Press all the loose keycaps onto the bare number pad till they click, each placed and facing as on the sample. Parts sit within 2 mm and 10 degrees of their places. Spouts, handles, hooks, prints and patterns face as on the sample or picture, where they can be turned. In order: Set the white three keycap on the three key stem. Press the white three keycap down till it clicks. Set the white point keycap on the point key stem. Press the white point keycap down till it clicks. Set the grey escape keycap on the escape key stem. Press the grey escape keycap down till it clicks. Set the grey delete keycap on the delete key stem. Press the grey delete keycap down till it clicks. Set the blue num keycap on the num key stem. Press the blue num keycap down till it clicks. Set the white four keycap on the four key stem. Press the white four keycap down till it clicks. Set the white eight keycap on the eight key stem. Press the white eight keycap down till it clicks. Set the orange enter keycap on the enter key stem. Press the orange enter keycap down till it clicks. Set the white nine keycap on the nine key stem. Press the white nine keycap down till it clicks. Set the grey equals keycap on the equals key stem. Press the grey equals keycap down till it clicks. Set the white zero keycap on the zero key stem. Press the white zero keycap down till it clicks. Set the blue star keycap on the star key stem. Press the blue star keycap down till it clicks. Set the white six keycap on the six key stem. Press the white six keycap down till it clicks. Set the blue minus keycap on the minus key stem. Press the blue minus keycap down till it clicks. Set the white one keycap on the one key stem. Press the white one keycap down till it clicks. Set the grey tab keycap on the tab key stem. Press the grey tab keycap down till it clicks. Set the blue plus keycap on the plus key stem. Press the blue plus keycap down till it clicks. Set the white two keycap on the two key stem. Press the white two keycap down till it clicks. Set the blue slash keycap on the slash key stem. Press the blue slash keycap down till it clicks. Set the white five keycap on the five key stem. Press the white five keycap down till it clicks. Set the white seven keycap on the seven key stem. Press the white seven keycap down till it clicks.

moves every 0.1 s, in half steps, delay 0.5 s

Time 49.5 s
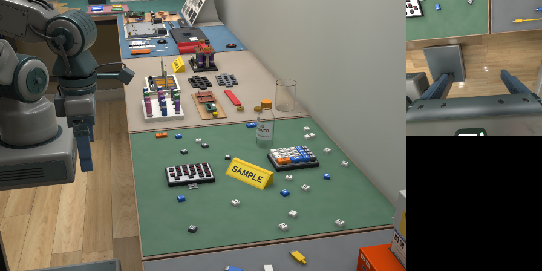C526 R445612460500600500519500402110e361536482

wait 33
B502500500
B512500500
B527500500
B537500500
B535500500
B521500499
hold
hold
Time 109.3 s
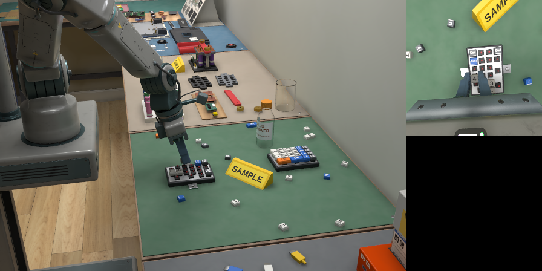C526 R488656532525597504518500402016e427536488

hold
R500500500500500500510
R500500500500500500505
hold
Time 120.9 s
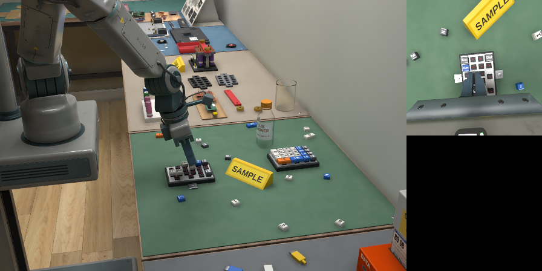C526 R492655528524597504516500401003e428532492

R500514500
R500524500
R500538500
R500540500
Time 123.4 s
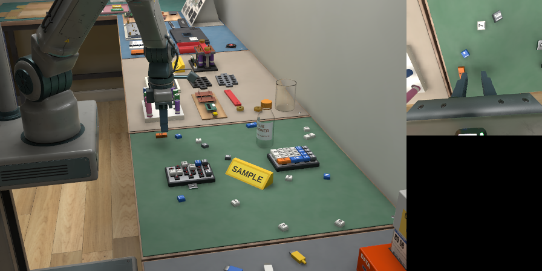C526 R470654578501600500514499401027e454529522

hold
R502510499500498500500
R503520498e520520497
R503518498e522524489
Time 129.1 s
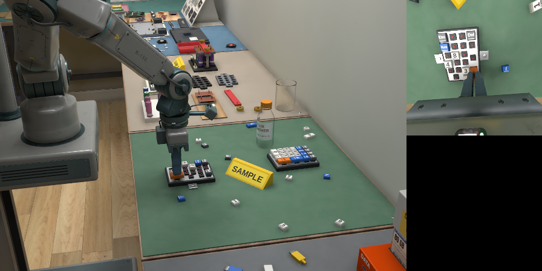C526 R483655517500600500519500402004e425540483

R500534500
R500536500
hold
hold
R500508500
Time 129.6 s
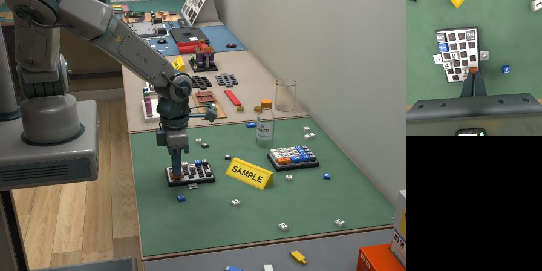C526 R483657517500600500519500402004e426540482

R502486499
R509478496500492500500
R520482490498484501524
R545492477498470504500
R569496466499456506500
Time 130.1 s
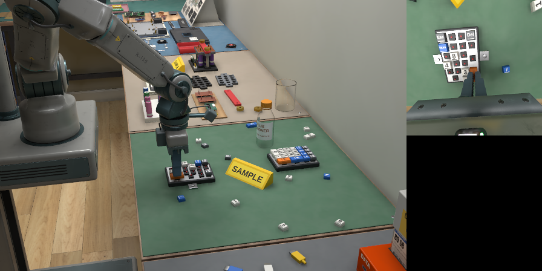C526 R483657517500600500519500402004e426540482

R592498452498440507500
R606500444495428506500
R614500443494422505500
R616500442492422506500
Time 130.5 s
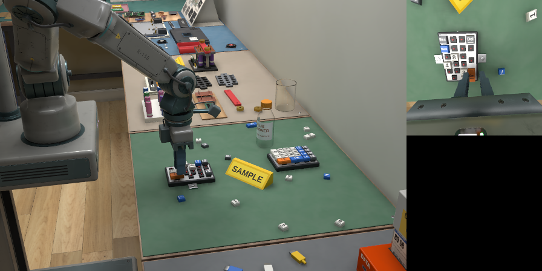C526 R485654516499600500524500403021e425540482

R615500440491422504500
R615500440490422503500
R615498440490422500500
R616498442490422500500
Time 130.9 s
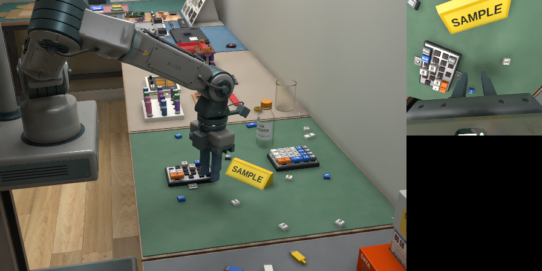C526 R503653507495600497562501421028e435552477

R616500442489420498500
R615500440488420497500
R613498441489424496500
R608500445491428494500
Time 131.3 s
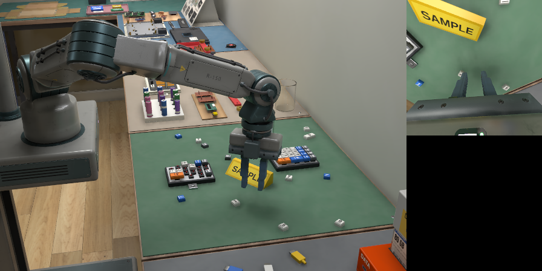C526 R527653494495599489594501467028e450566478

R591514455492440493500
R569528466495454494500
R545528477496470495500
R523520488498484497500
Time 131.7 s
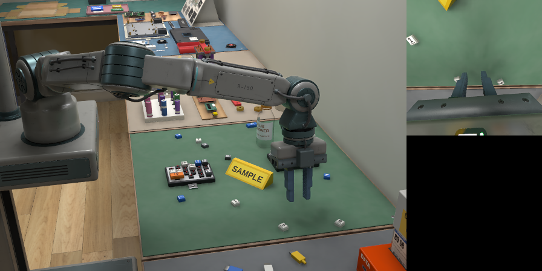C526 R552653482504598482597501524028e463578483

R509506496498494497500
R503500498
hold
hold
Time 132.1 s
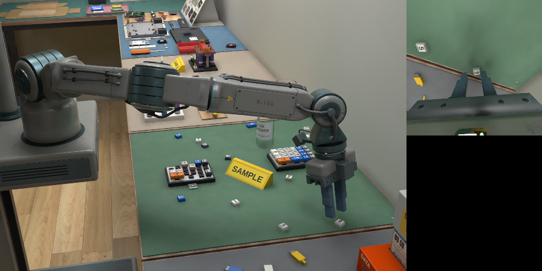C526 R571657472515597482576500565028e474591492

R502508499
R502516499500502500500
R503518500
R501512502
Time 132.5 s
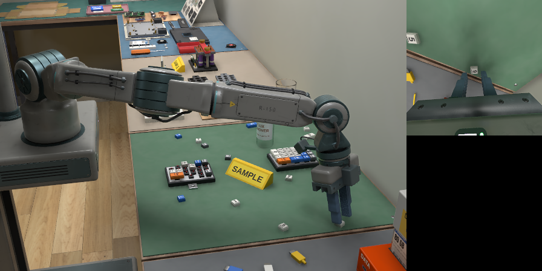C526 R573659471518597482572500569028e476594494

Re502494503
R499502498500500500483
hold
hold
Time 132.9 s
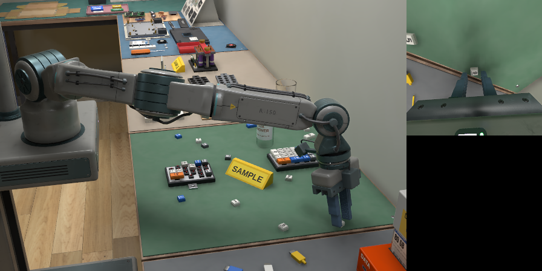C526 R573660470518597482573500568028e476595495

hold
R500498500
R500490500
R498478501
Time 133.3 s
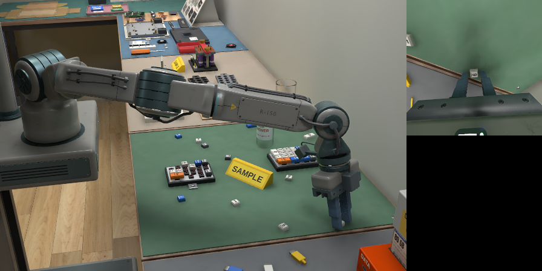C526 R574662471517597481573500568016e477595495

R491466504500502500500
R481460511500504500500
R462466526500508500500
R440476540500512500500e448428456
R418486551500516500500
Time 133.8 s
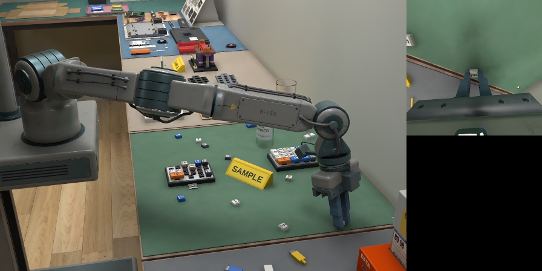C526 R574661471517597482573500568016e477594495

R402494560501520502500
R397500566501522502500
R397500566501522502500
R395500567501522502500
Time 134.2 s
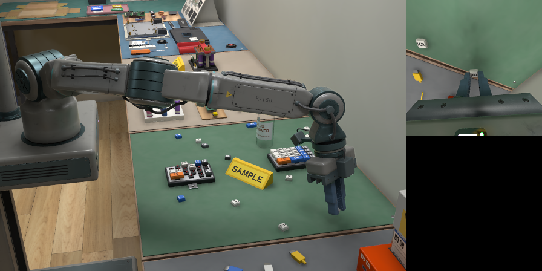C526 R571655472517597481575500567016e472586491

R397500566501522502500
R397500566501522502500
R398500568501520502500
R398498568501520502500
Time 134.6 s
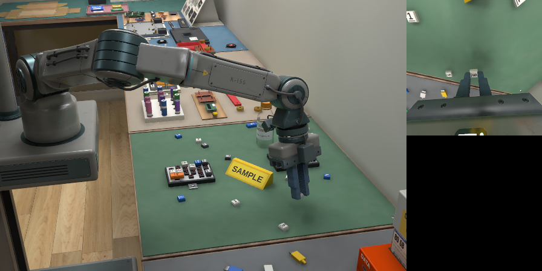C526 R550652485515596478583500555016e459570483

R400498566501522502500
R401500565501522502500
R406502562500520500500
R424504551500516500500
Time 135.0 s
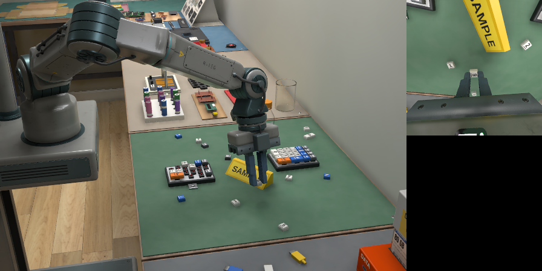C526 R531652498511596476590500543016e449557482

R442508540501512502500
R465512523501508502500
R482510513
R494506505
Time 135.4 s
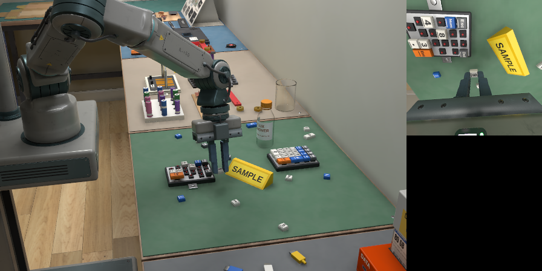C526 R507652513507597475596500527016e443547485

hold
R500500500
hold
R500500500
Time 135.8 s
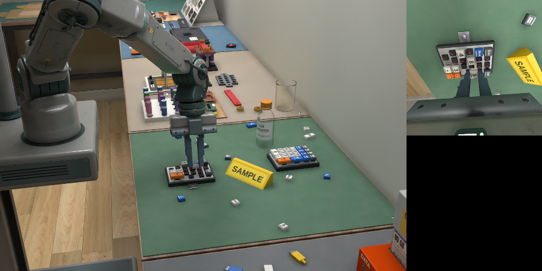C526 R494654522505597474598500518016e441543488

R502506499
R502512499
R502512499
R500508500
R500504500
R500502500
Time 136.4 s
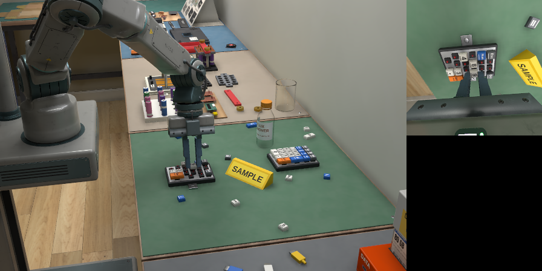C526 R493655522505597474598500518016e442543488

hold
hold
R500500500500500500510
R500500500500500500505
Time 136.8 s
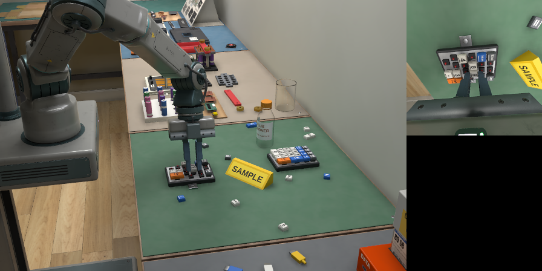C526 R493657522504597474598500518016e443545488

hold
hold
R500496500
R500488500
R500486500
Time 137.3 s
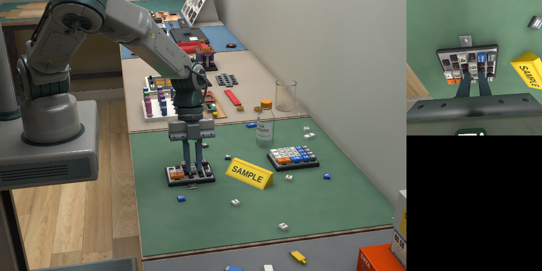C526 R493657522505597474598500518020e443545488

R500488500
R500494503508502501486
R497500510522502503500
R496504511532500506500
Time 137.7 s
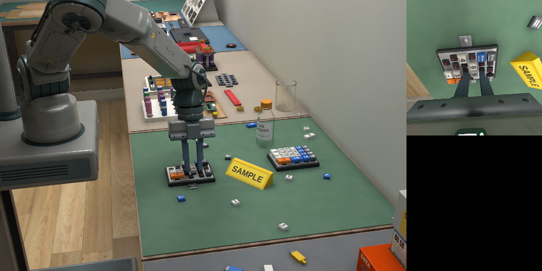C526 R493657522505597474598500518021e443545488

R499506508535500507500
R501506504528500504500
R500506500
R500508500
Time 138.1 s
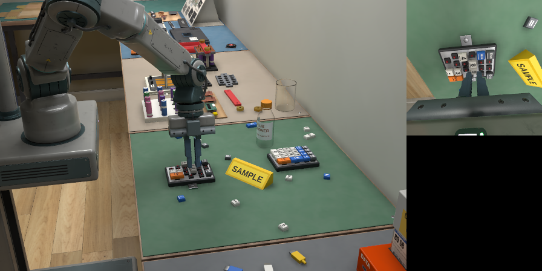C526 R493655523504598479599500517003e441544487

R501514502
R500522500
R500536500
R498540501
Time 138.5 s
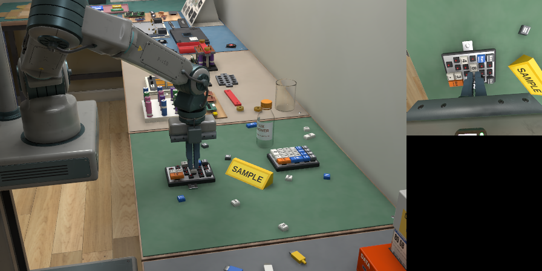C526 R493656524500600499599500517003e434551478

R498540501
hold
hold
R500512500
